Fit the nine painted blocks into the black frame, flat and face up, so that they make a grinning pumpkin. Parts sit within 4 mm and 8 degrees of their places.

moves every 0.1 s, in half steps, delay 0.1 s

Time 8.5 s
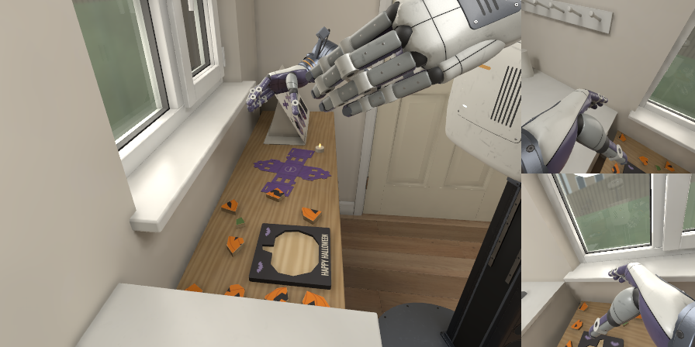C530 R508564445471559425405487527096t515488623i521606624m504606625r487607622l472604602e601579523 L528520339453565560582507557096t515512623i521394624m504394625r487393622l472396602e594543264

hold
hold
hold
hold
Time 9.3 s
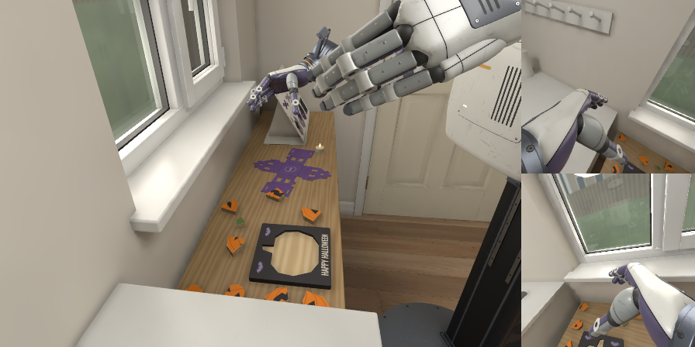C530 R508564445471559425405487527086t515488623i518605624m505572618r488583622l473592608e601579523 L529519339453565560582508557096t515512623i521394624m504394625r487393622l472396602e594543264

Rm501472460r502458447l506446460
Rm501492478r502485460l505473455
Rm501498493r501499487l501496473
Rm500499495r500500498l500500491
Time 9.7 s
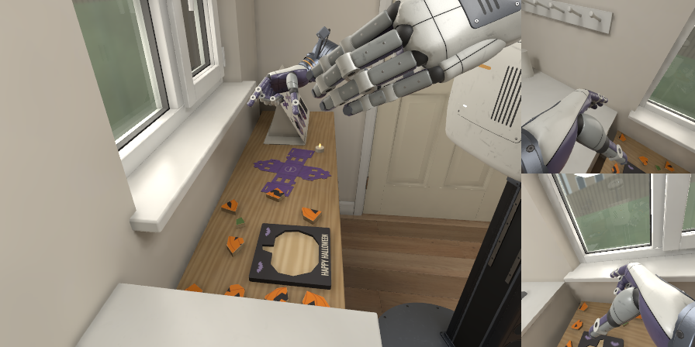C530 R508564445471559425405487527072t515488623i515605624m506544579r490540569l479539565e601579523 L529519339453565560582508557096t515512623i521394624m504394625r487393622l472396602e594543264

Rr500500498
Rr500500498l500500498
Rm500500499r500500498
R502500496496500498500r500500498l500500498
R505500488486498495500l500500498e502504498
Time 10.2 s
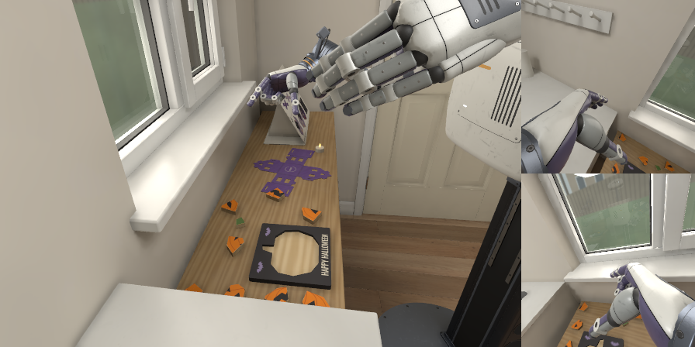C530 R508564445471559425405487527072t515488623i515605624m506543575r490540567l479539561e601579523 L529519339453565560582508557096t515512623i521394624m504394625r487393622l472396602e594543264

R510498475473496490500e504506496
R516496465459496483500e508508495
R519490455444496476500e507514491
R523484450432494469500e509518489
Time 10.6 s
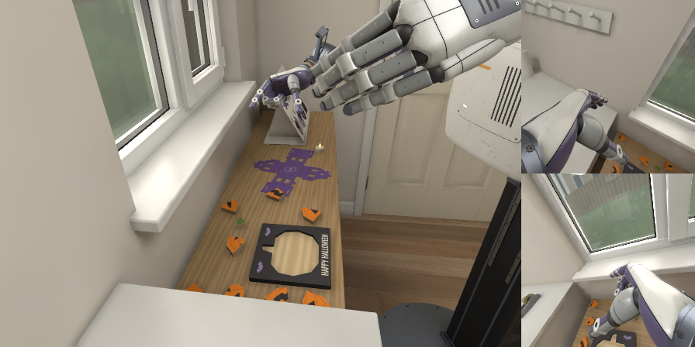C530 R510563439477545414404501526072t515488623i515605624m506543575r490540566l478539560e602581522 L529519339453565560582508557096t515512623i521394624m504394625r487393622l472396602e594543264

R524478448419494462500e511522487
R525470452408494452500e515524485
R521464460398494443500e517526483
R516460473389494436500e521528481
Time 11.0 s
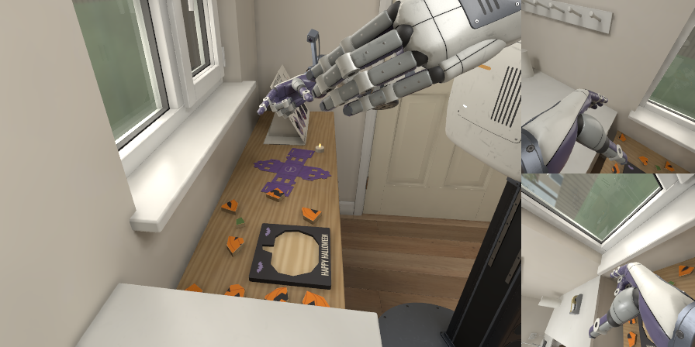C530 R516556429486496401409539511072t515488623i515605624m506543575r490540566l478539560e605585519 L529519339453565560582508557096t515512623i521394624m504394625r487393622l472396602e594543264

R507462489381494426500e523528480
R496466506374494419500e525530478
R486480523369492411500e524530476
R474498536365492405500e526530472
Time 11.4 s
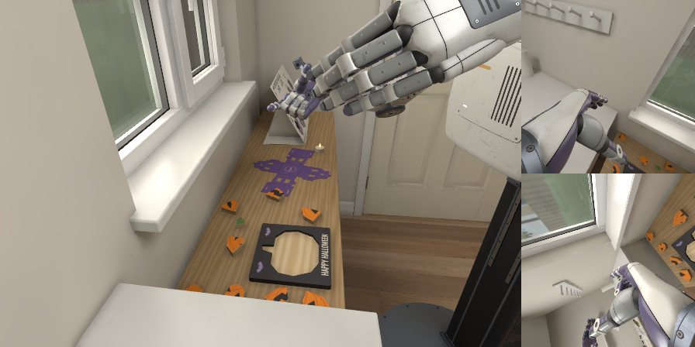C530 R516547429470434431439569461072t515488623i515605624m506543575r490540566l478539560e609591515 L529520339453565560582508557096t515512623i521394624m504394625r487393622l472396602e594543264

R465522545363492401500e528532470
R461548549363494401500
R463576549361496401500
R469602544361498401500
